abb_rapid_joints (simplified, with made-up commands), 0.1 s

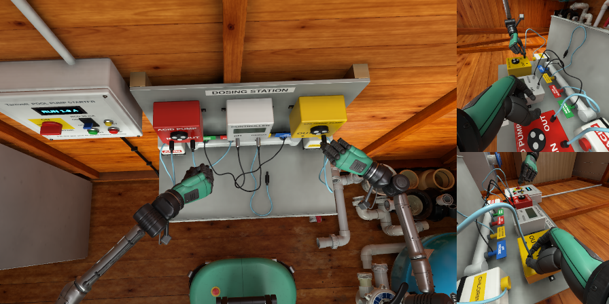R joints 27 42 -27 68 139 -48 -135, 598 -245 199, 76 37 -53, 0 82 58, 1, tips 15 36 125, 16 60 126, 6 44 74, -10 40 66, -22 39 59. L joints 51 63 -63 114 65 -29 -57, 523 146 260, 78 0 -63, 0 100 0, 10, tips 15 -29 124, 15 -65 125, 6 -43 74, -10 -40 66, -21 -39 59. Torso joints 426. Camera 333 77 1156, 26 -2 -97, -4 -100 1
T_ROB_R: MoveAbsJ [27.0,42.5,-27.3,68.2,139.3,-48.5,-134.8], v10, fine, tool0;
T_ROB_R: g_MoveTo 1.3;
T_ROB_R: Set_thumb [15.0,35.6,124.5];
T_ROB_R: Set_index [15.7,59.6,125.8];
T_ROB_R: Set_middle [6.1,44.1,74.2];
T_ROB_R: Set_ring [-9.9,40.1,66.1];
T_ROB_R: Set_little [-21.5,38.9,59.4];
T_ROB_L: MoveAbsJ [50.7,63.4,-63.1,114.4,65.3,-29.0,-57.4], v10, fine, tool0;
T_ROB_L: g_MoveTo 10.3;
T_ROB_L: Set_thumb [15.0,-28.9,124.0];
T_ROB_L: Set_index [15.0,-65.1,125.1];
T_ROB_L: Set_middle [6.4,-43.3,74.0];
T_ROB_L: Set_ring [-9.8,-40.3,66.1];
T_ROB_L: Set_little [-21.0,-38.7,59.1];
Set_torso [426.1];

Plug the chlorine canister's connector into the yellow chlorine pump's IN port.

T_ROB_R: MoveAbsJ [27.8,42.0,-27.4,67.0,139.1,-49.0,-134.9], v50, fine, tool0;
T_ROB_R: g_MoveTo 0.0;
T_ROB_R: Set_thumb [15.0,39.9,122.9];
T_ROB_R: Set_index [16.7,50.4,123.3];
T_ROB_R: Set_middle [6.1,43.6,72.2];
T_ROB_R: Set_ring [-9.9,40.1,64.1];
T_ROB_R: Set_little [-20.9,39.0,57.9];
T_ROB_L: MoveAbsJ [50.7,63.4,-63.1,114.4,65.4,-29.1,-57.4], v10, fine, tool0;
T_ROB_L: g_MoveTo 10.7;
T_ROB_L: Set_thumb [14.9,-28.9,124.1];
T_ROB_L: Set_index [14.8,-64.6,125.3];
T_ROB_L: Set_middle [6.3,-43.4,74.2];
T_ROB_L: Set_ring [-9.8,-40.4,65.6];
T_ROB_L: Set_little [-20.7,-38.7,59.1];
